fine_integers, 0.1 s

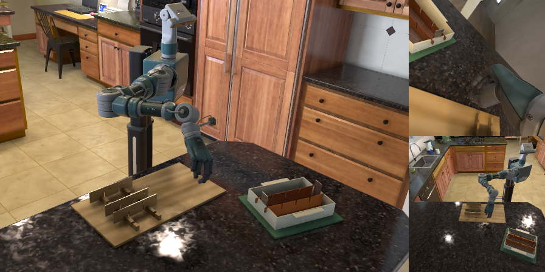R 403 -632 1059, -7 -14 -99, 79 -62 3, 20, tips 15 29 125, 23 65 126, 6 64 125, -10 40 66, -22 39 60. Base. Camera 722 -1817 1804, -23 87 -43, 96 28 6
40301,-63232,105921,27369,13276,-1884,2020,1528,2923,12473,2337,6461,12587,631,6424,12517,-967,4013,6583,-2166,3886,5971,0,0,0

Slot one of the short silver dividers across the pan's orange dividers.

35484,-65974,105864,26743,13590,-3050,2046,1531,2907,12476,2335,6467,12586,631,6418,12519,-970,4026,6587,-2151,3885,5975,-10,-4,1
